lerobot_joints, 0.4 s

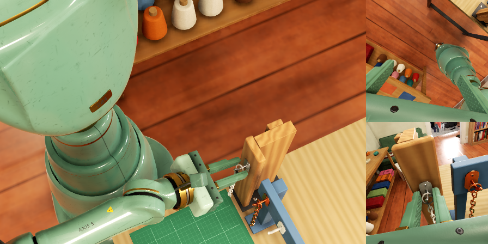R joints 57 29 -81 102 -131 21 1, 454 79 240, 33 88 -34, 94 -35 -1, 20. L joints 20 111 -4 122 152 -113 65, 291 422 421, 0 0 -100, 0 -100 0, 110. Torso joints 496. Base. Camera 629 -251 1306, -28 28 -92, 72 69 -1
{"right_j1.pos": 57.2, "right_j2.pos": 29.2, "right_j3.pos": -81.0, "right_j4.pos": 102.3, "right_j5.pos": -131.2, "right_j6.pos": 20.5, "right_j7.pos": 0.7, "right_grip.pos": 18, "left_j1.pos": 19.8, "left_j2.pos": 110.6, "left_j3.pos": -3.7, "left_j4.pos": 121.8, "left_j5.pos": 151.5, "left_j6.pos": -112.6, "left_j7.pos": 65.2, "left_grip.pos": 100, "t1.pos": 495.9, "forward.pos": 0.0, "left.pos": 0.0, "turn_left.pos": 0.0}

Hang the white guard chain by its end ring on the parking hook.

{"right_j1.pos": 57.2, "right_j2.pos": 29.3, "right_j3.pos": -81.1, "right_j4.pos": 102.3, "right_j5.pos": -131.0, "right_j6.pos": 20.4, "right_j7.pos": 0.6, "right_grip.pos": 35, "left_j1.pos": 19.8, "left_j2.pos": 110.6, "left_j3.pos": -3.7, "left_j4.pos": 121.8, "left_j5.pos": 151.6, "left_j6.pos": -112.6, "left_j7.pos": 65.1, "left_grip.pos": 100, "t1.pos": 496.0, "forward.pos": 0.1, "left.pos": 0.1, "turn_left.pos": 0.0}
